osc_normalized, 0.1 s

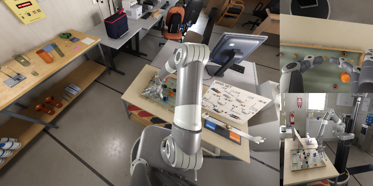R 513 155 69, -16 4 -99, 19 98 1, 18, tips 0 -22 158, 30 122 160, 0 19 160, -30 121 160. Base. Camera 7 174 925, 52 14 -85, 25 -97 0

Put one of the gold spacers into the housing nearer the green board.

[0.021, 0.119, -0.035, 0.003, 0.003, -0.007, 0.76, 0.000, 0.000, 0.000, 0.000, 0.000, 0.000, 0.000, 0.000, 0.000, 0.000, 0.000, 0.000, 0.000, 0.000, 0.000]
